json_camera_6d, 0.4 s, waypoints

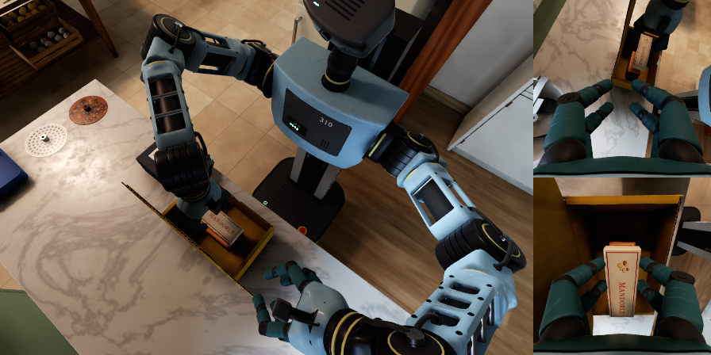R -136 78 615, -3 43 90, 61 -70 36, 39, tips 19 -27 131, 19 28 131, -19 28 131, -19 -28 131. L 12 179 424, -55 -1 83, 40 -88 26, 23, tips 19 20 131, 19 -19 131, -19 -20 131, -19 20 131. Base. Camera 1616, 3 -43 -90
{"right": {"position": [-0.136, 0.078, 0.615], "rotation": [-0.788, -0.566, 0.241, 0.614, -0.704, 0.356], "gripper": 0.039, "thumb": [0.019, -0.027, 0.131], "index": [0.019, 0.028, 0.131], "middle": [-0.019, 0.028, 0.131], "ring": [-0.019, -0.028, 0.131]}, "left": {"position": [0.012, 0.179, 0.424], "rotation": [-0.727, -0.480, -0.491, 0.405, -0.877, 0.258], "gripper": 0.023, "thumb": [0.019, 0.020, 0.131], "index": [0.019, -0.019, 0.131], "middle": [-0.019, -0.020, 0.131], "ring": [-0.019, 0.020, 0.131]}, "base": [0.000, 0.000, 0.000]}

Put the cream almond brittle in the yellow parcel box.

{"right": {"position": [-0.136, 0.077, 0.615], "rotation": [-0.788, -0.566, 0.241, 0.615, -0.704, 0.356], "gripper": 0.025, "thumb": [0.019, -0.015, 0.128], "index": [0.019, 0.007, 0.125], "middle": [-0.019, 0.008, 0.125], "ring": [-0.019, -0.007, 0.125]}, "left": {"position": [0.003, 0.226, 0.460], "rotation": [-0.514, -0.701, -0.494, 0.617, -0.703, 0.355], "gripper": 0.023, "thumb": [0.019, 0.020, 0.131], "index": [0.019, -0.020, 0.131], "middle": [-0.019, -0.020, 0.131], "ring": [-0.019, 0.020, 0.131]}, "base": [0.000, 0.000, 0.000]}
